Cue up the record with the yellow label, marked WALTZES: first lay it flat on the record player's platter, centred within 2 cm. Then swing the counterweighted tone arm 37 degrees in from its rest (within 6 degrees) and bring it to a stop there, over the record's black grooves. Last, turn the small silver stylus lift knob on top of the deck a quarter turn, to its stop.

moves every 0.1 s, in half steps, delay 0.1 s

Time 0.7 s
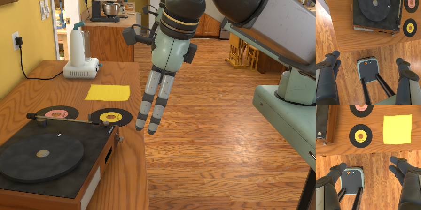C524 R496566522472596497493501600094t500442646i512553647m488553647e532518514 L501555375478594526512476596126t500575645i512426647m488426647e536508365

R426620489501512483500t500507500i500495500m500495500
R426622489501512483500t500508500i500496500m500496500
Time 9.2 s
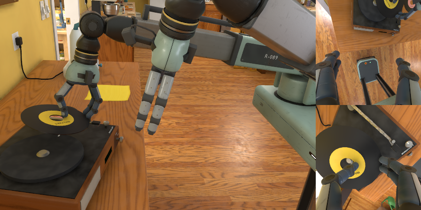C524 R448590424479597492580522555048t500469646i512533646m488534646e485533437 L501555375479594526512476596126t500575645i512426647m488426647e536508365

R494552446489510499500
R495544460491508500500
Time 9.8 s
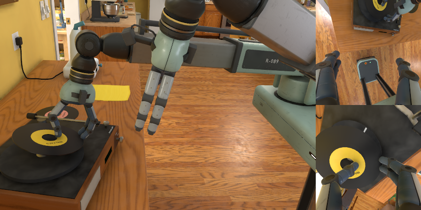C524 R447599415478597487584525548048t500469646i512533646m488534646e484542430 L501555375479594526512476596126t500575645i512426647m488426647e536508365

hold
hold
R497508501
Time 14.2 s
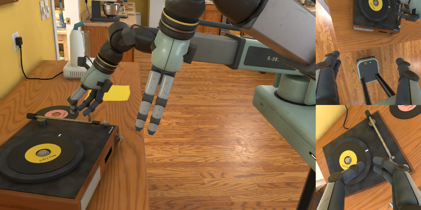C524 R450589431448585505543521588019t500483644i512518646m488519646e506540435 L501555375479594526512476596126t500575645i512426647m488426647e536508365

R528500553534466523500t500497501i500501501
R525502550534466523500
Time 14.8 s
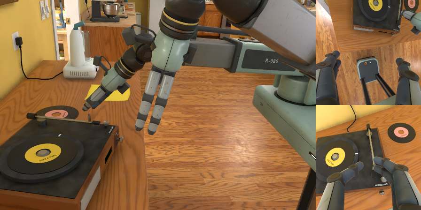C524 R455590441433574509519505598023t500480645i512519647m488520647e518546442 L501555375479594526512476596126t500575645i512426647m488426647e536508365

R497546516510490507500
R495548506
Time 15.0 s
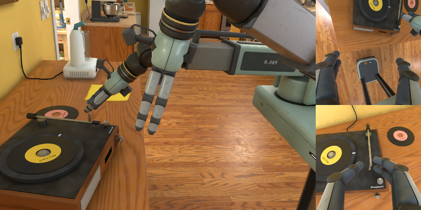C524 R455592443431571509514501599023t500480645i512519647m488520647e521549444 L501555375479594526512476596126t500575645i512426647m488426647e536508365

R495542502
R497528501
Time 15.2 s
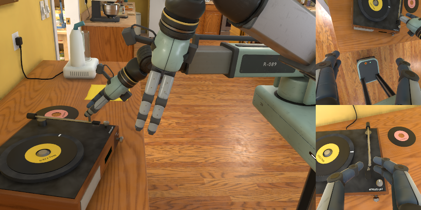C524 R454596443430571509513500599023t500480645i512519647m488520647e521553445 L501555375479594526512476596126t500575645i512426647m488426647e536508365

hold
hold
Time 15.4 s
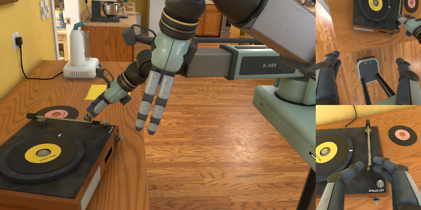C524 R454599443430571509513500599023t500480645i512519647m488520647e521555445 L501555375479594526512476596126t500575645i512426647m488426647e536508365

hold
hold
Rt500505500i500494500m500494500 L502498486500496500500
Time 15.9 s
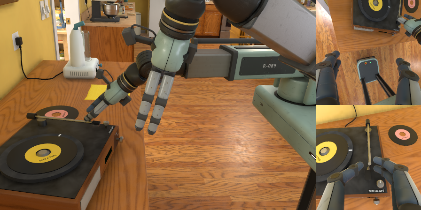C524 R454599443430571509513500599021t500481645i512518647m488519647e521556445 L501555375478594526512476596126t500575645i512426647m488426647e536508365

R496498480500510500500t500505500i500494500m500494500 L512500433500486500500
R493498468500516500500t500501499i500498499m500498499 L512500433500486500500
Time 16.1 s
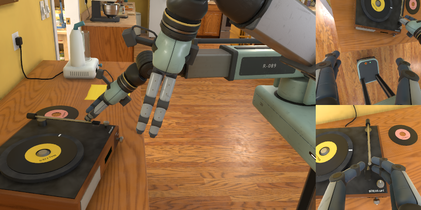C524 R454599443430571509513500599013t500484645i512514647m488514647e521556444 L502555371478594525509476597126t500575645i512426647m488426647e537508362

R489498457500522500500t500505498i500495498m500496498 L511500445500488500500
R485498448500528500500t500509497i500493497m500493497 L507498466
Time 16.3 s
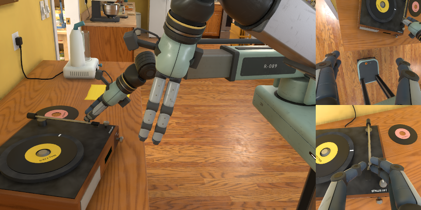C524 R454599441430571512517500599008t500487645i512512647m488512647e520556441 L503555366477594524505476597126t500575645i512426647m488426647e538508358

R481498442500532500500t500502501i500499501m500499501 L504498482
R476498440500534500500t500499500i500500501m500500501
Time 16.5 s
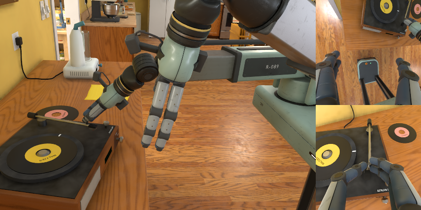C524 R453599438431571516523500597002t500490644i512509645m488509645e518556436 L503555362476594524503476597126t500575645i512426647m488426647e539508355

R471498440500534500500t500501499i500498499m500498499
R467500440500534500500t500500499i500499499m500500499
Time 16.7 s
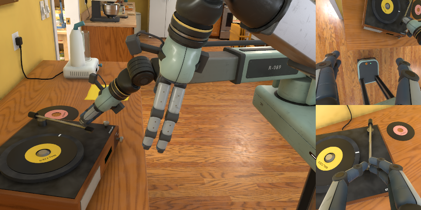C524 R451599433433571522531500595002t500490645i512509646m488509646e515556429 L503555362476594524502476597126t500575645i512426647m488426647e539508355

R465498443499534502500t500501500i500498499m500499499
R466498451499532502500t500502500i500498500m500498500
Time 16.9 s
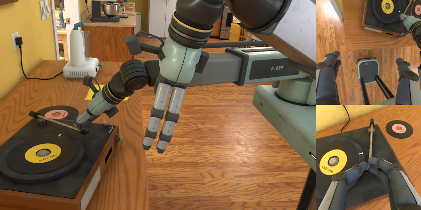C524 R449599429436571528540500592001t500490644i512508646m488508645e511556422 L503555361476594524502476597126t500575645i512426647m488426647e539508355

R469498459500528500500m500498500
R473498467500522500500
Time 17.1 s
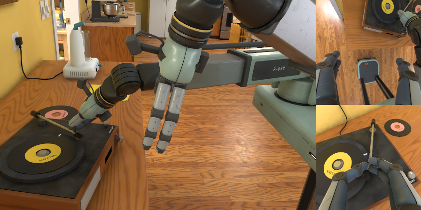C524 R446599425438571534548500588001t500490644i512508646m488508645e506556415 L503555361476594524502476597126t500575645i512426647m488426647e539508355

R481500475500516500500i500498499
R487498485500510500500t500502499m500498499
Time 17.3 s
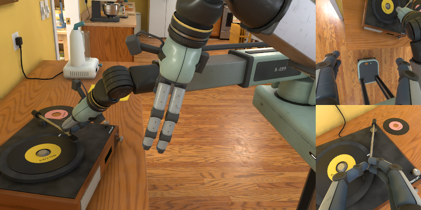C524 R444599422441571538554500584000t500491644i512508646m488508646e502556410 L503555361476594524502476597126t500575645i512426647m488426647e539508355

Rm500498500
Rt500501500i500499500m500499500
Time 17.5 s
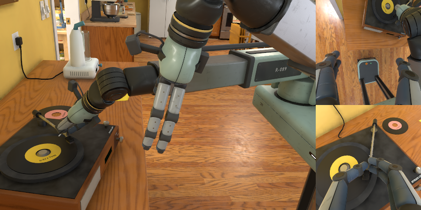C524 R442599420442571540557500582000t500491644i512507646m488508646e500556407 L503555361476594524502476597126t500575645i512426647m488426647e539508355

hold
hold
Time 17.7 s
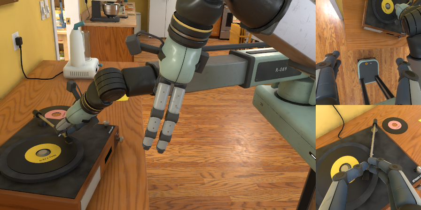C524 R442599420442571541558500582000t500491644i512507646m488508646e499556407 L503555361476594524502476597126t500575645i512426647m488426647e539508355

hold
hold
Rt500500501i500500501 L502496501
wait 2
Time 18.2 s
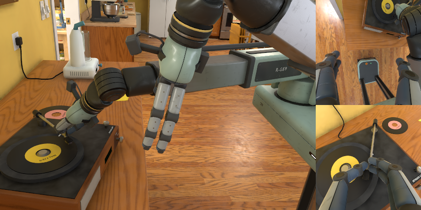C524 R442599420442571541557500582001t500490645i512508647m488508646e500556407 L504555361476594524502476597126t500575645i512426647m488426647e539508355

Ri500499500
Rm500499500
L499498502
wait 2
Rt500499500i500501500m500502501
Rt500496500i500505500m500505501
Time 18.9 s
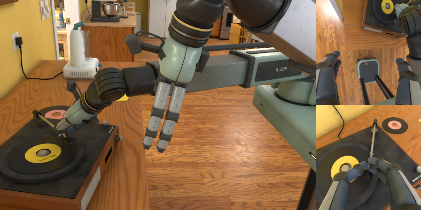C524 R442599420442571541557500582000t500490646i512507647m488508646e500556407 L504555361476594524502476597126t500575645i512426647m488426647e539508355

Rt500494500i500507500m500507501
Ri500507500m500506500
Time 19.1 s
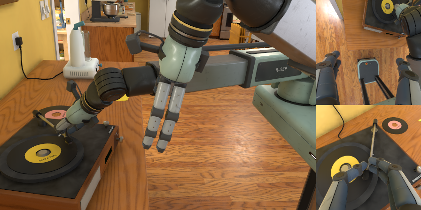C524 R442599420442571541557500582005t500488646i512510647m488510647e500556407 L503555361476594524502476597126t500575645i512426647m488426647e539508355

hold
hold
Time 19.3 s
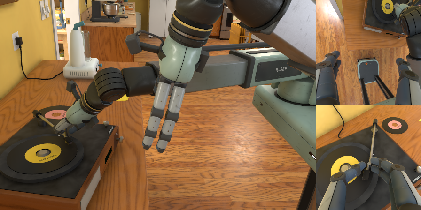C524 R442599420442571541557500582012t500484646i512514647m488514647e500556407 L503555361476594524502476597126t500575645i512426647m488426647e539508355

hold
R500496500t500495500i500505500m500505500
R500480500500494496500t500492500i500508500m500508500
R501462503500488491500
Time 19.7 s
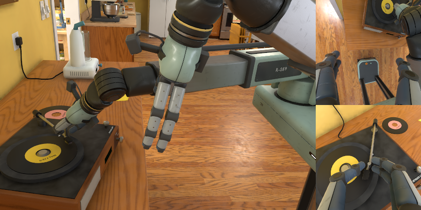C524 R442599420442571541557500582016t500483646i512516647m488516647e499556407 L503555361476594524502476597126t500575645i512426647m488426647e539508355

R505448509500480487500
R510446516500474482500
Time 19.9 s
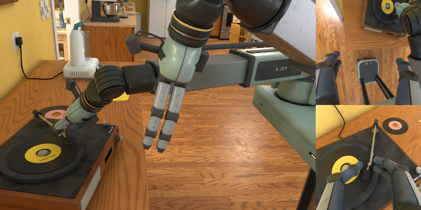C524 R442596420443572539555499584028t500477646i512522647m488522647e499551409 L503555361476594524502476597126t500575645i512426647m488426647e539508355

R517462526500466478500
R521476530499462473500
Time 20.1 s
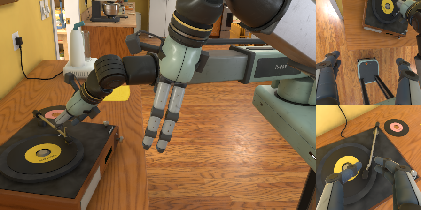C524 R443593421443574536550497586029t500476646i512523647m488523647e500549410 L503555361476594524502476597126t500575645i512426647m488426647e539508355

R525490536500460471500
R528496540500460471500
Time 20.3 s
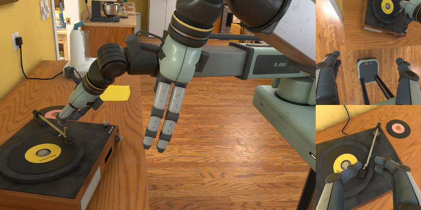C524 R445591423446579529539493592030t500476646i512523647m488523647e500544417 L503555361476594524502476597126t500575645i512426647m488426647e539508355

R529500541500460471500
R529500541500460471500
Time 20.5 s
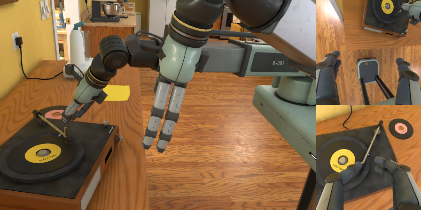C524 R446591425448582525531491595030t500476646i512523647m488523647e501543420 L503555361476594524502476597126t500575645i512426647m488426647e539508355

R528500538500458471500
R528500540500458471500
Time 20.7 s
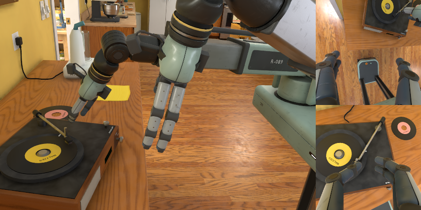C524 R449591428452586520520489597030t500476646i512523647m488523647e501541425 L503555361476594524502476597126t500575645i512426647m488426647e539508355

R528502540499458469500
R528502540499460469500
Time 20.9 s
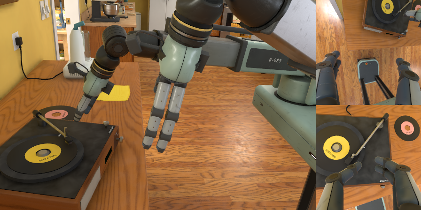C524 R451591431457589515508488599030t500476646i512523647m488523647e501540430 L503555361476594524502476597126t500575645i512426647m488426647e539508355

R528502540499460469500
R528502540500460471500
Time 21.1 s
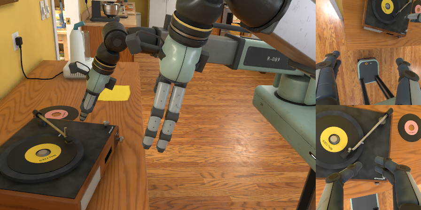C524 R453592434463592510496487599030t500476646i512523647m488523647e499539435 L503555361476594524502476597126t500575645i512426647m488426647e539508355

R528502540500460471500
R528502538500458471500
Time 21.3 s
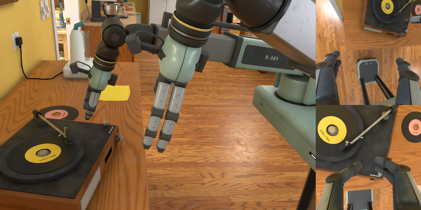C524 R455592437470595507485488598030t500476646i512523647m488523647e498537439 L503555361476594524502476597126t500575645i512426647m488426647e539508355

R525504536499458469500
R524508534499460471500
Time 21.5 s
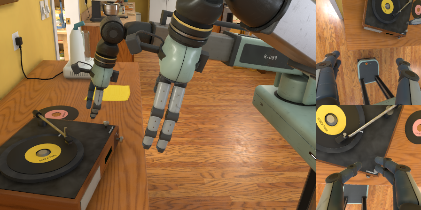C524 R458592440478597504471490595030t500476646i512523647m488523647e495536445 L503555362476594524502476597126t500575645i512426647m488426647e539508355

R522512533500464471500
R523520531500466476500
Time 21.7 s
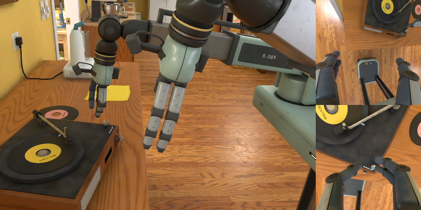C524 R460593442484599502462492592030t500476646i512523647m488523647e494536446 L503555362476594524502476597126t500575645i512426647m488426647e539508355

R523538531501470479500
R523554531500476482500
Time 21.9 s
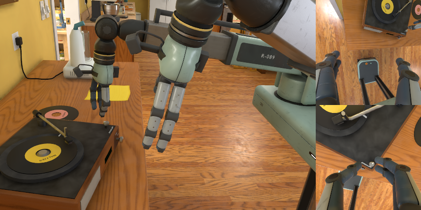C524 R462594444490600501453495588030t500476646i512523647m488523647e492537449 L503555362476594524502476597126t500575645i512426647m488426647e539508355

R517560524500482487500
R512556517501488489500
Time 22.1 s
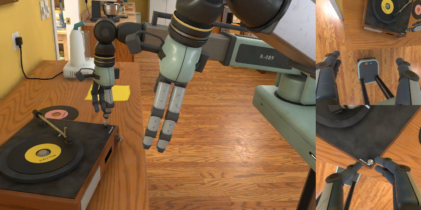C524 R463598447495600500447497585030t500476646i512523647m488523647e491540451 L503555362476594524502476597126t500575645i512426647m488426647e539508355

R506546510501492494500
R505538504
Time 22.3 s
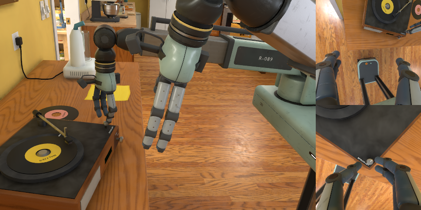C524 R465603448499600500443499582030t500476646i512523647m488523647e490544452 L503555362476594524502476597126t500575645i512426647m488426647e539508355

R504526502
hold
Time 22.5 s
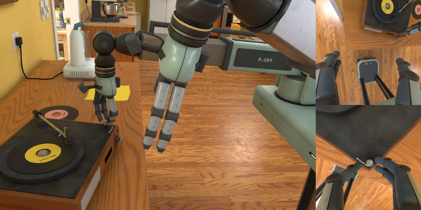C524 R465606449500600500442500581030t500476646i512523647m488523647e490547453 L503555362476594524502476597126t500575645i512426647m488426647e539508355

hold
R500500500
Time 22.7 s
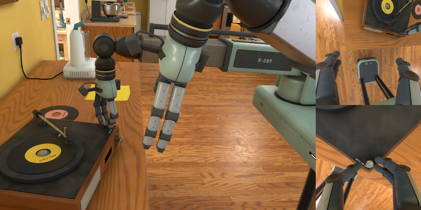C524 R465608449500600500442500581030t500476646i512523647m488523647e490548453 L503555362476594524502476597126t500575645i512426647m488426647e539508355

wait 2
Rt500506500i500495500m500495500
hold
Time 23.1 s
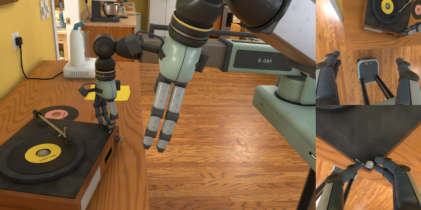C524 R465608449500600500442500581030t500476646i512523647m488523647e490548453 L503555362476594524502476597126t500575645i512426647m488426647e539508355

Rt500506500i500495500m500495500
Rt500506500i500494500m500495500
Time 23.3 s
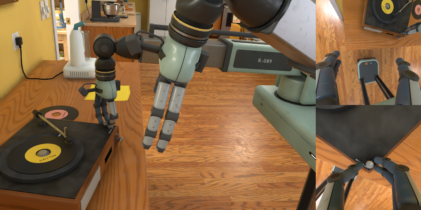C524 R465608449500600500442500581021t500481646i512519647m488519647e490548453 L503555362476594524502476597126t500575645i512426647m488426647e539508355

Rt500506500i500495500m500495500
Rt500506500i500494500m500495500
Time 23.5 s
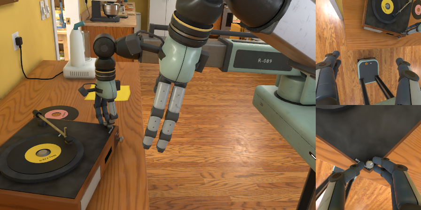C524 R465608449500600500442500581015t500484646i512517647m488517647e490548453 L503555362476594524502476597126t500575645i512426647m488426647e539508355

Rt500506500i500500499m500495500
Rt500501499i500500499m500497500
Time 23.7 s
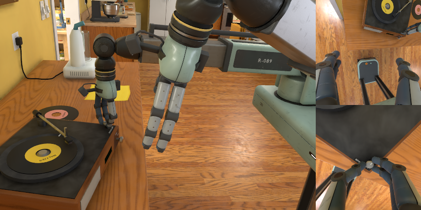C524 R465608449500600500442500581011t500486647i512516648m488514647e490548453 L503555362476594524502476597126t500575645i512426647m488426647e539508355

Rt500506497i500494498m500496498
Rt500510495i500490497m500493497
R500500500500506500500i500490497
R500498500500514500500t500510496
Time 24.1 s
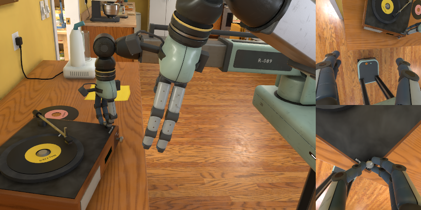C524 R465608449500600500442500581010t500487646i512515647m488513647e490548453 L503555362476594524502476597126t500575645i512426647m488426647e539508355

R500498500500534500500
R500498500500558500500
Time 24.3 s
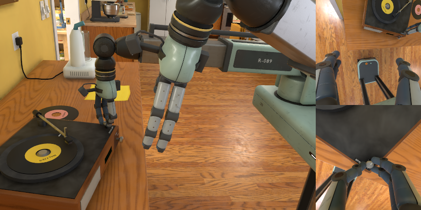C524 R465608449500600500445500584009t500488646i512515647m488513646e490548452 L503555362476594524502476597126t500575645i512426647m488426647e539508355

R499498502500584500500
R497498501500606500500
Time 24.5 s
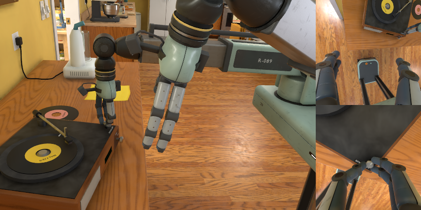C524 R465608449500600500454500589009t500488646i512515647m488512646e490548452 L503555362476594524502476597126t500575645i512426647m488426647e539508355

R499498502500620500500
R499498502500628500500
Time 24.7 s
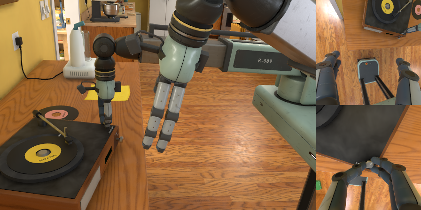C524 R465608449500600500477500597009t500487646i512515647m488512646e490548452 L503555361476594524502476597126t500575645i512426647m488426647e539508355

R499498502499630502500
R498498504500626500500t500512495i500491497m500494497
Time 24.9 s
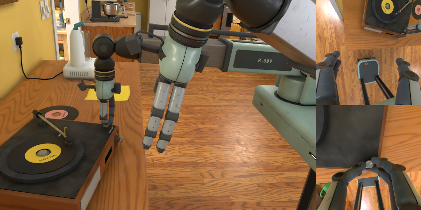C524 R465608449500600500510500600009t500487646i512515647m488512646e489548452 L503555361476594524502476597126t500575645i512426647m488426647e539508355

R500498504500618500500t500513494i500490496m500493497
R500498504500606500500t500514494i500489496
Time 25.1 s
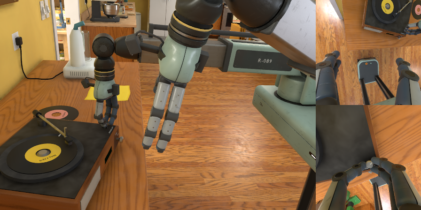C524 R464608449500600500543500590008t500487646i512514647m488512646e489548453 L503555361476594524502476597126t500575645i512426647m488426647e539508355

R500498504500590500500
R503498504500572500500
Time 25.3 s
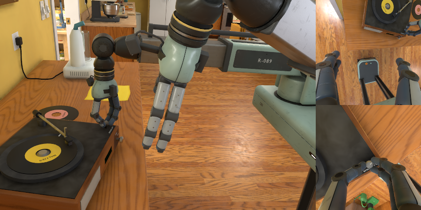C524 R464608449500600500567500574008t500487646i512514646m488511646e489548453 L503555361476594524502476597126t500575645i512426647m488426647e539508355

R503498504500552500500 L502498501
hold
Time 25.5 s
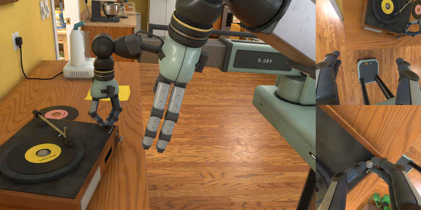C524 R464608449500600500582500558008t500487646i512514646m488511646e489548453 L503555361476594524502476597126t500575645i512426647m488426647e539508355

hold
hold
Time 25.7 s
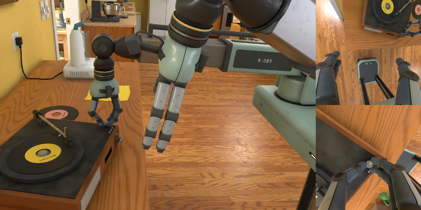C524 R464608449500600500588500548008t500487646i512514646m488511645e489548453 L503555361476594524502476597126t500575645i512426647m488426647e539508355

hold
hold
